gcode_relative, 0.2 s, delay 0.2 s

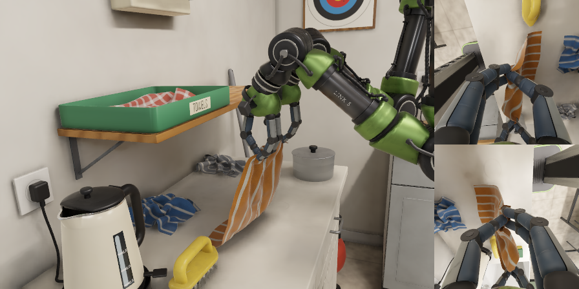R 391 73 250, 0 0 -100, -100 1 0, 0, tips 0 -7 144, 12 3 146, -12 3 146. L 393 237 251, 0 0 -100, 98 -22 0, 0, tips 0 8 144, 12 -2 146, -12 -2 146. Base. Camera 136 955 482, 44 -86 -26, -89 -44 -5

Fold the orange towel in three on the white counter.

T1 G91 G1 X-1.8 Y-2.7 Z-2.6
T2 G91 G1 X-0.9 Y5.3 Z-2.7 A0.0 B0.1 C-0.5 S0.0
